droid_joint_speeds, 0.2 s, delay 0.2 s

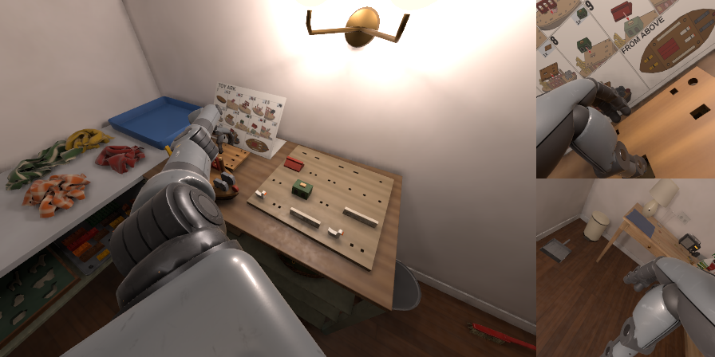R joints 82 120 -67 119 -101 95 -95, 422 -437 340, 0 0 -100, 36 -93 0, 96, tips 17 -13 122, 29 106 123, 6 107 125, -18 107 121. L joints 29 68 -5 19 87 -51 -43, 421 819 42, -1 0 -100, -93 -37 0, 61, tips 16 -8 124, 27 -84 124, 6 -86 125, -13 -40 67. Torso joints 657. Base. Head 52 46. Camera 100 63 614, 43 55 -72, 78 -62 0

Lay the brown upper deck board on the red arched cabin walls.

[0.00, 0.00, 0.00, 0.00, 0.00, 0.00, 0.01, 0.00, 0.000, 0.000, 0.000, 0.000, 0.000, 0.000, 0.000, 0.000, 0.000, 0.000, 0.000, 0.000, -0.04, -0.01, 0.04, 0.04, -0.03, 0.00, 0.02, 0.55, 0.005, -0.043, -0.005, 0.002, 0.003, -0.002, 0.000, 0.008, -0.007, 0.000, 0.000, -0.005, 0.002, 0.000, 0.000, 0.00, 0.00, 0.00]
